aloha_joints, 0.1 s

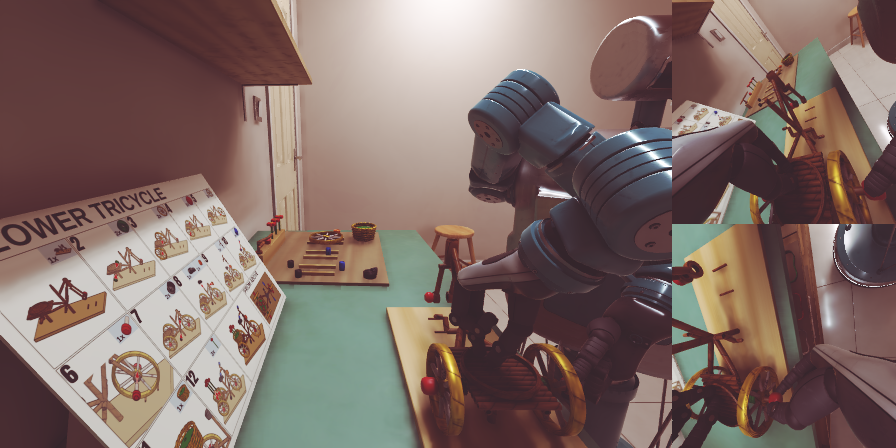R joints 137 -14 -122 108 74 -82 -49, 528 -5 858, 97 -23 -10, -13 -12 -98, 6, tips 16 31 124, 16 60 125, 7 45 65. L joints 106 -2 -72 48 108 -81 -58, 584 -83 891, 0 -1 -100, 29 96 -1, 0, tips 14 -37 124, 16 -55 125, 6 -44 74. Torso joints 137. Base. Camera 923 10 1121, -69 -67 -25, -69 72 -1
[1.848, -0.041, -1.259, 0.835, 1.887, -1.419, -1.004, 0.00, 0.014, -0.037, 0.124, 0.016, -0.055, 0.125, 0.006, -0.044, 0.074, 2.384, -0.236, -2.124, 1.886, 1.297, -1.423, -0.855, 0.06, 0.016, 0.031, 0.124, 0.016, 0.060, 0.125, 0.007, 0.045, 0.065, 0.137, 0.000, 0.000, 0.000]

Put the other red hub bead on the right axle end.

[1.827, -0.042, -1.271, 0.831, 1.876, -1.411, -1.014, 0.05, 0.016, -0.033, 0.125, 0.014, -0.064, 0.128, 0.006, -0.044, 0.074, 2.366, -0.216, -2.113, 1.886, 1.278, -1.442, -0.868, 0.00, 0.016, 0.037, 0.123, 0.017, 0.054, 0.124, 0.007, 0.045, 0.065, 0.135, 0.000, 0.000, 0.000]
